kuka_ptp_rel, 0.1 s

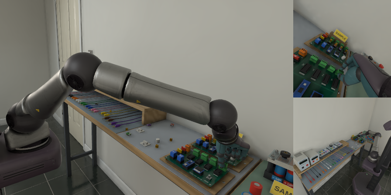R joints 71 58 29 50 14 54 -62, 516 -514 41, 8 4 -100, 100 -3 8, 0, tips 15 36 124, 16 57 126, 7 45 63, -10 43 56, -22 42 51. Torso joints 536. Base. Camera -24 -720 375, 65 72 -24, 75 -66 6

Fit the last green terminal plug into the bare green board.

PTP_REL {A1 0.03, A2 0.10, A3 0.01, A4 0.10, A5 0.01, A6 -0.16, A7 -0.11}
GRIP(0.0)
